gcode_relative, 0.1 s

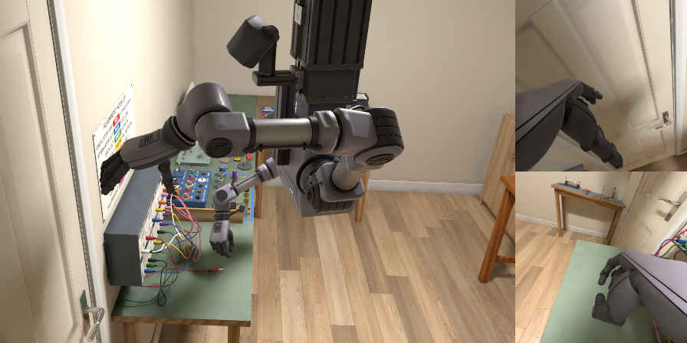R 177 -339 883, -30 15 -94, 53 85 -4, 6, tips 16 31 108, 22 61 110, 5 44 75, -11 40 66, -27 37 59. L 503 367 1620, 13 -18 -98, -98 15 -16, 96, tips 15 12 123, 26 -105 124, 5 -106 125, -16 -106 122, -40 -102 103. Base. Camera 502 1241 2103, -23 -86 -47, -97 24 4

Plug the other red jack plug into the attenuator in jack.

T1 G91 G1 X15.2 Y-4.6 Z-14.9 A-0.6 B-2.3 C3.0 S6.3
